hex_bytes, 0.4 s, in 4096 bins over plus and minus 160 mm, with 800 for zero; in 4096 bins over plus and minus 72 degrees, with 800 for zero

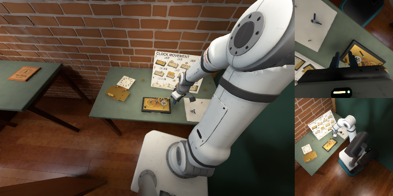R 207 598 370, -1 100 0, -83 -1 -56, 28. Base. Camera 708, 0 83 55, 100 0 0

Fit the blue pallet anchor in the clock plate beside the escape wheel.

AEF5B48287FC8034B9BFC800800800
